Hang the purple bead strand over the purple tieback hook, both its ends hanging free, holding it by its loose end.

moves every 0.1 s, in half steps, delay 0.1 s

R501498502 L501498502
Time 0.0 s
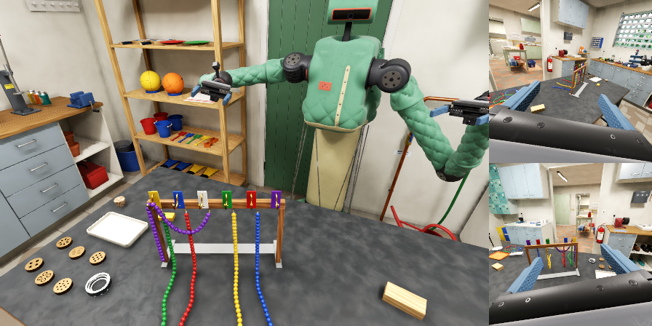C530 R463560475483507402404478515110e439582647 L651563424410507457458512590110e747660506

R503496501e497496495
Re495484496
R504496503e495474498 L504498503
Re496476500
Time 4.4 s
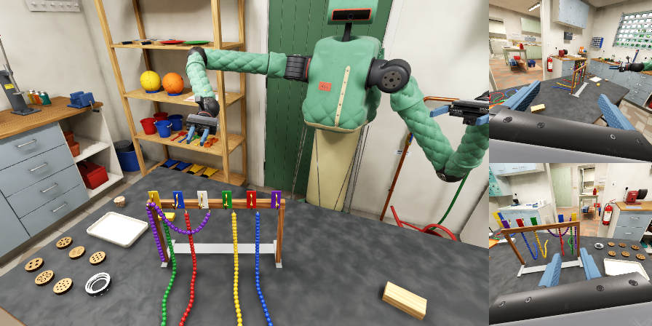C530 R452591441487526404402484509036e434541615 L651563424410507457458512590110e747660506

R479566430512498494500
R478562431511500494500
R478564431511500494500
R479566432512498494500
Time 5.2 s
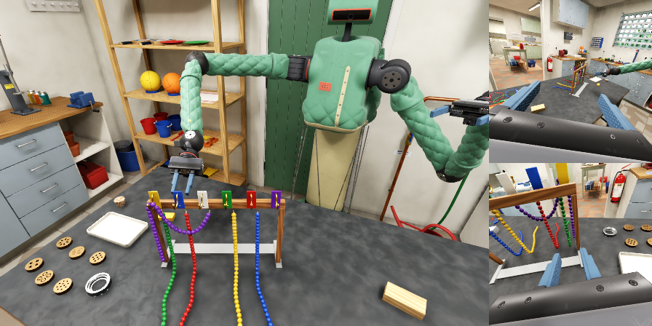C530 R443621408493544410400493504036e439543576 L651563424410507457458512590110e747661506

R479562432513498495500
R478560431511500494500
R478560435511500494500
R480554445511500494500
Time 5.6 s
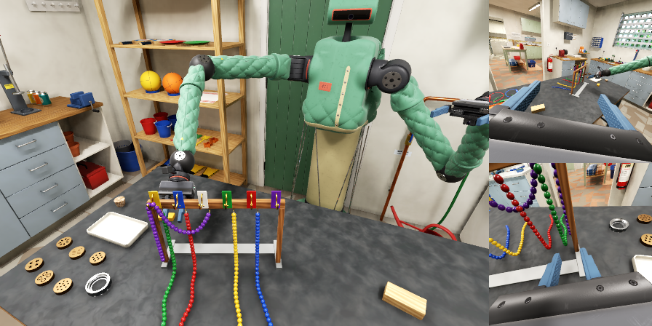C530 R438636393497552415400497502036e449544553 L651563424410507457458512590110e747661506

R483544455509500495500
R487534466506500499500
R490518480
R495506496502502499500
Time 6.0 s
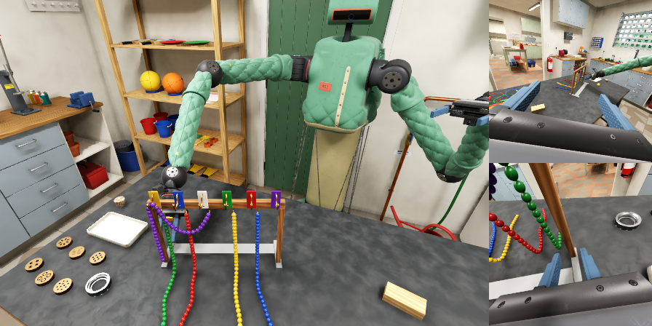C530 R435646382499557418400500501036e459548536 L651563424410507457458512590110e747661506

hold
R502496504500500500500
hold
R501504493
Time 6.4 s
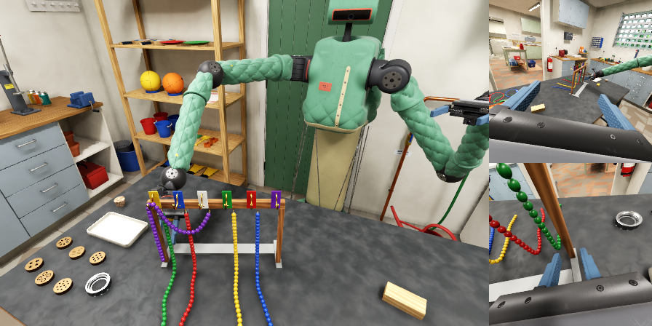C530 R434646382499557418400500501036e461548534 L651563424410507457458512590110e747661506

R499514480
R499522471
R500522469
R500518473 L500496504
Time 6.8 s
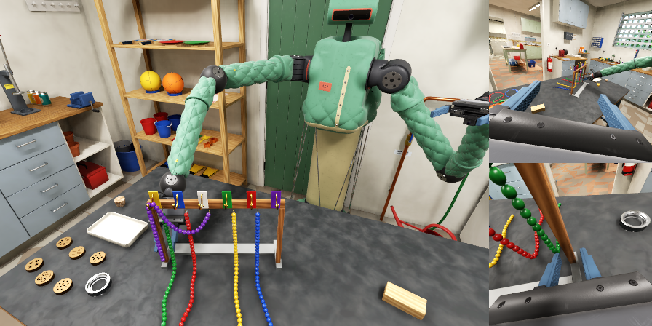C530 R434650377499558418400500501036e464552529 L651563424410507457458512590110e747661506

R499514476
R498508488
R501502497
hold
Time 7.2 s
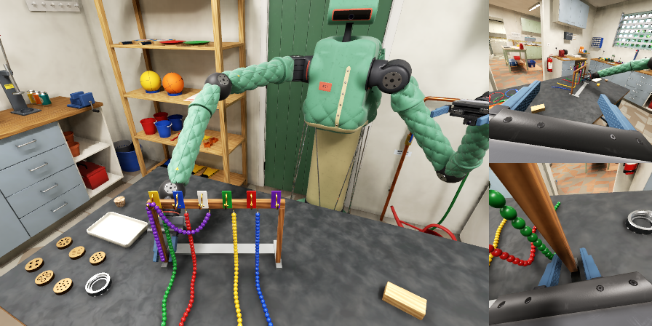C530 R434653372499558418400500501036e469558523 L651563424410507457458512590110e747661506

hold
L499496503
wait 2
R497496508
R497494508
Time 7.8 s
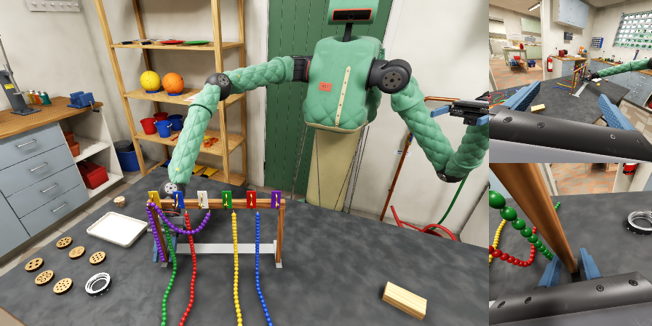C530 R434653372499557418400500501036e469559523 L651563424410507457458512590110e747660506

hold
hold
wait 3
R500498504500500500464
hold
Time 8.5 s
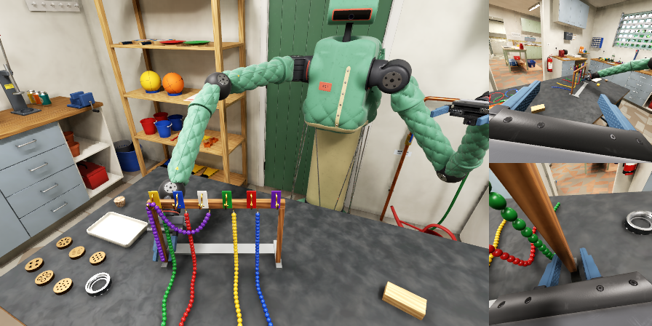C530 R434653372499557418400500502036e469558523 L651563424410507457458512590110e747660506

hold
hold
hold
hold
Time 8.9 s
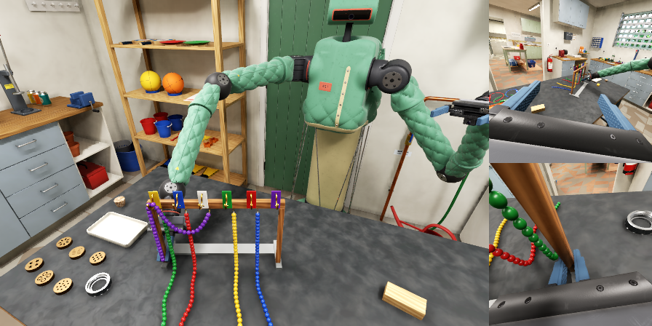C530 R434653372499558418400500502014e469558523 L651563424410507457458512590110e747660506

hold
R498496505
R498496510500502500500
R502496517500504500500
R506496529498508501500
R513496543498512501500
R518496556500516500500
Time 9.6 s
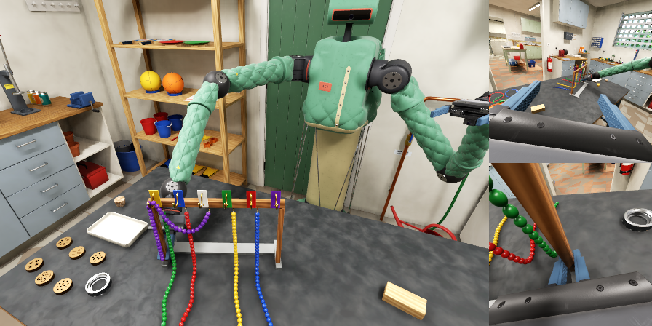C530 R434653375496557418400500505014e466556526 L651563424410507457458512590110e747660506

R525496566500518500500
R528496571500520500500 L502498504
R530496572500522500500 L499498503
R527496569500522500500
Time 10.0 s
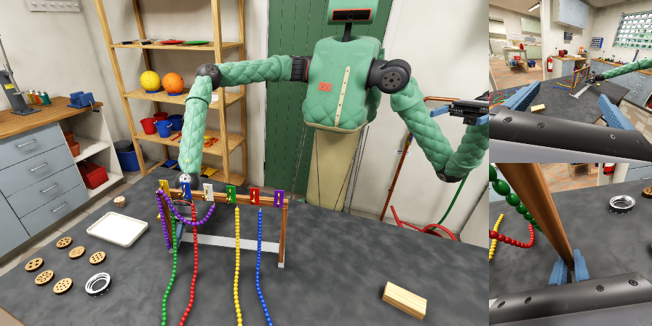C530 R438653387485557419402500519014e457551538 L651563424410507457458512590110e747661506

R524496564500520500500e477506534
R520496555500516500500e477522534 L499496503
R516496544500514500500e483522529
R511496530500510500500e491524514
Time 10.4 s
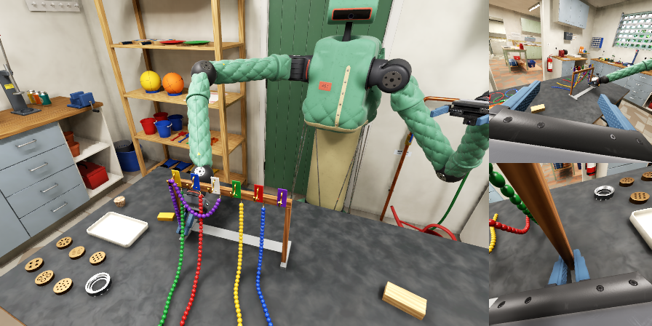C530 R442653400473557422406500533014e451550549 L651563424410507457458512590110e746660506

R508496516e499514503 L502498504
R507496510500502500500 Le501498493
hold
hold
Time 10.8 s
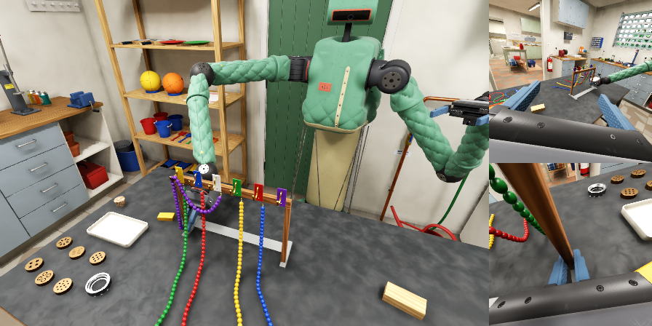C530 R443653404470557424407500537014e449552552 L651563424410507457458512590110e747661506

hold
R505496504
L499496503
hold
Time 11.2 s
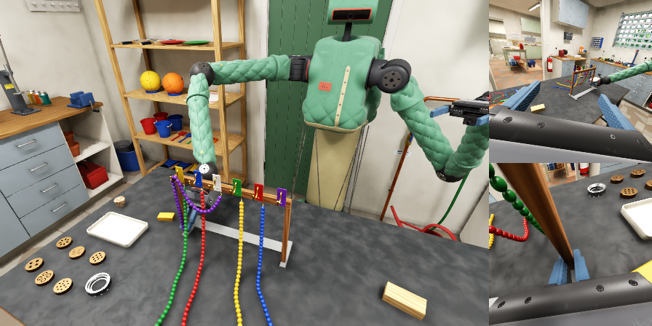C530 R443653404470557424407500537014e449552552 L651563424410507457458512590110e747661506

hold
hold
hold
hold
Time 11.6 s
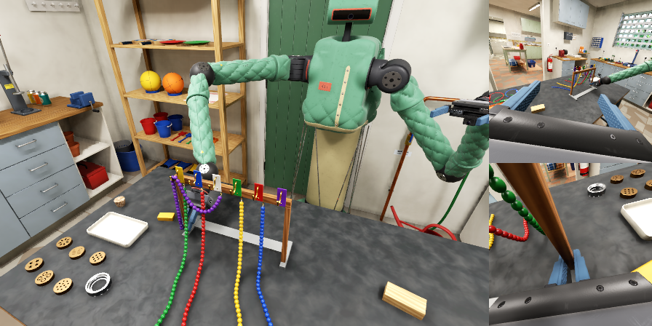C530 R443653404470557424407500537014e448552552 L651563424410507457458512590110e747660506

hold
hold
R499496503
L502496504
hold
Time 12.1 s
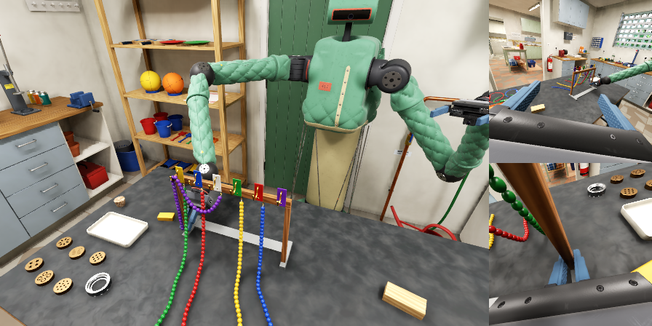C530 R443653404470557424407500537014e449552552 L651563424410507457458512590110e747660506

hold
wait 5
R499498503500500500514
hold
hold
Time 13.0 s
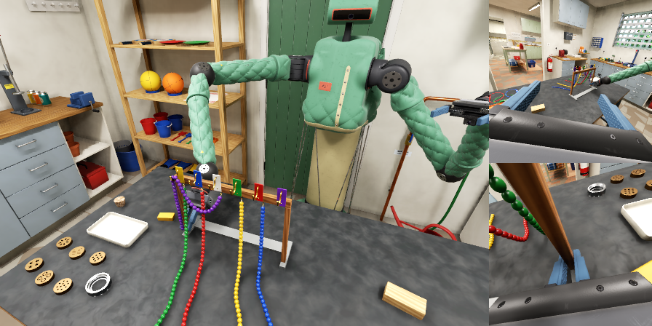C530 R443653404470557424407500537014e449552552 L651563424410507457458512590110e747660506

hold
hold
hold
R504492512500496500500
R512484528500490500500
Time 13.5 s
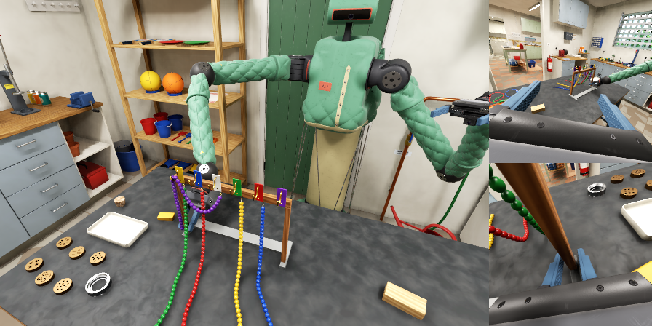C530 R443653404470557424407500537028e449552552 L651563424410507457458512590110e747660506

R518478543500484500500
R519474553500478500500 L498496505
R513472552499472498500
R506474542499466498500
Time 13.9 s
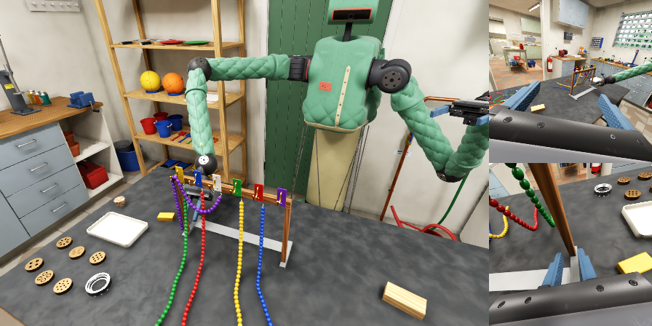C530 R447649414480557421403500524028e444548561 L651563424410507457458512590110e747660506

R497478529500464500500
R488482515502464499500
R479484502502464499500 L501498502
R474486493502464499500
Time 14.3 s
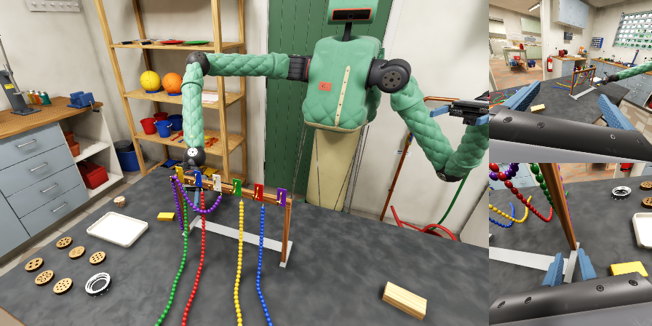C530 R446645418502558418400500498028e442543569 L651563424410507457458512590110e747660506

R472488490503464501500
R472486485501464502500
R477486485500464500500e514526461
R480486488502464499500e513536464
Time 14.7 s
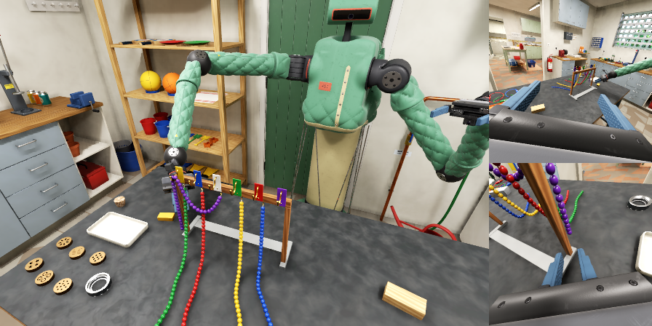C530 R440643415523559423404500471028e444540564 L651563424410507457458512590110e747660506

R485484488503466501500e513544460
R488486486501466502500e516552456
R491484482500464500500e521562449
R493484479500464500500e528566441
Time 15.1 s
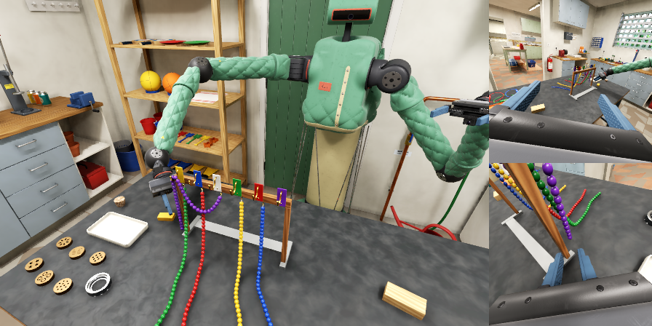C530 R437640412543560432415500447028e446547558 L651563424410507457458512590110e747661506

R493486477501466502500e536570430 Le498496496
R493486477501466502500e548568414
R493488481501468502500
R495486482500470500500
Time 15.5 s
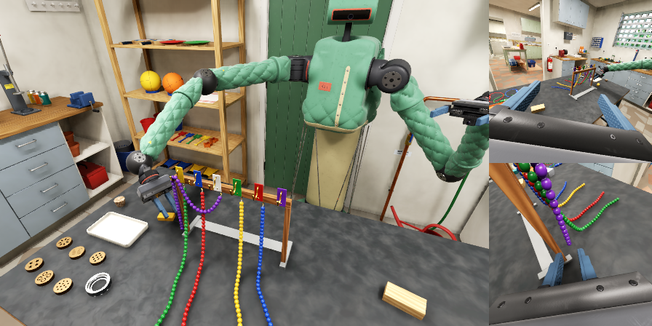C530 R435638406558561447432500426028e452558546 L651563424410507457458512590110e747661506

R497486486500476500500
R498492492500482500500
R499490498500488500500
R505496504500494500500
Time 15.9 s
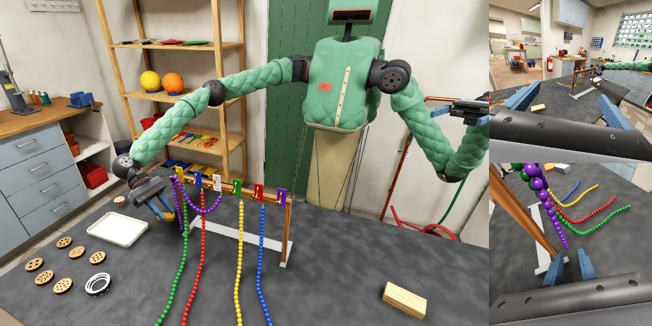C530 R433636403567561457446500416028e463567531 L651563424410507457458512590110e747661506

hold
hold
R502496508 L499496503
R509500504
